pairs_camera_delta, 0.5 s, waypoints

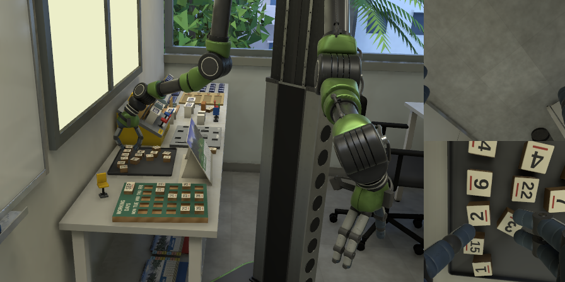R -347 23 1858, -3 95 32, 97 -5 23, 38, tips 0 -28 145, 12 27 147, -12 27 147. L 304 210 896, -3 94 33, 74 -20 64, 126, tips 0 75 145, 12 -74 147, -12 -74 147. Base. Camera 720, 3 -94 -33

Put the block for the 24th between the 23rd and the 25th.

R: position x=-26 y=-20 z=+80 rotation rx=+0.1 ry=+13.9 rz=+4.5 thumb thumb_x=+0 thumb_y=+0 thumb_z=+0 index index_x=+0 index_y=+0 index_z=+0 middle middle_x=+0 middle_y=+1 middle_z=+0 | L: position x=+0 y=+0 z=+0 | base forward=+0 left=+0 turn_left=+0.0
